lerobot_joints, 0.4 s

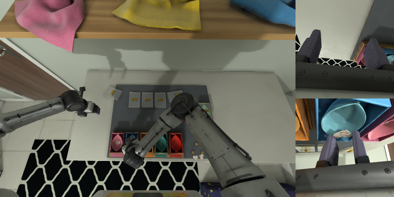R joints 62 -8 -132 109 20 -81 -64, 232 105 80, 44 24 -87, -47 88 0, 28. L joints 63 66 -96 116 65 -69 55, 392 335 167, 0 0 -100, -1 -100 0, 81. Torso joints 499. Base. Head 0 69. Camera 216 0 822, 36 0 -93, 0 -100 0
{"right_j1.pos": 61.7, "right_j2.pos": -7.9, "right_j3.pos": -131.8, "right_j4.pos": 109.5, "right_j5.pos": 19.5, "right_j6.pos": -80.7, "right_j7.pos": -64.2, "right_grip.pos": 30, "left_j1.pos": 63.0, "left_j2.pos": 65.9, "left_j3.pos": -95.7, "left_j4.pos": 116.0, "left_j5.pos": 65.5, "left_j6.pos": -68.6, "left_j7.pos": 54.9, "left_grip.pos": 86, "t1.pos": 498.8, "forward.pos": 0.0, "left.pos": 0.0, "turn_left.pos": 0.0, "pan.pos": 0.1, "tilt.pos": 68.7}

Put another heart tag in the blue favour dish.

{"right_j1.pos": 58.8, "right_j2.pos": -7.0, "right_j3.pos": -130.2, "right_j4.pos": 107.0, "right_j5.pos": 19.7, "right_j6.pos": -81.2, "right_j7.pos": -67.3, "right_grip.pos": 27, "left_j1.pos": 63.0, "left_j2.pos": 65.9, "left_j3.pos": -95.7, "left_j4.pos": 115.9, "left_j5.pos": 65.4, "left_j6.pos": -68.6, "left_j7.pos": 54.9, "left_grip.pos": 86, "t1.pos": 499.4, "forward.pos": -0.1, "left.pos": -0.2, "turn_left.pos": 0.0, "pan.pos": 0.2, "tilt.pos": 68.7}
